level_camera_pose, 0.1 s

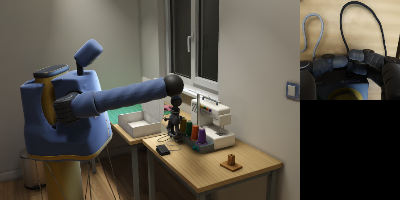R 130 832 1991, -9 99 4, -35 -7 93, 4, tips 0 -17 158, 15 6 160, -15 15 160. Camera 858, -1 27 96, 100 4 0
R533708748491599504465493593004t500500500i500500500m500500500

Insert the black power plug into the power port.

R534708748491599504464493593000t500515490i500488493m500486493
